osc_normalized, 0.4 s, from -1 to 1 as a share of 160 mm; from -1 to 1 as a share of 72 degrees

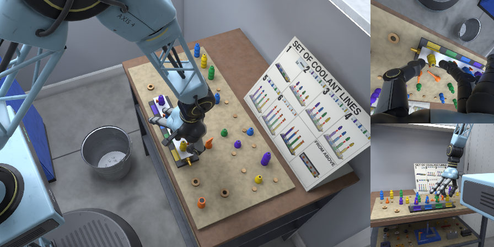R 568 -23 97, -3 14 -99, -20 97 14, 32, tips 0 -29 176, 30 124 157, 0 26 178, -30 122 160. Base. Camera 297 -450 957, 30 47 -83, 84 -54 0

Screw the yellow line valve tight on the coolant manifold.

[0.000, -0.003, -0.089, 0.000, 0.000, 0.190, 0.58, 0.000, 0.000, 0.000, 0.000, 0.000, 0.000, 0.000, 0.000, 0.000, 0.000, 0.000, 0.000, 0.000, 0.000, 0.000]
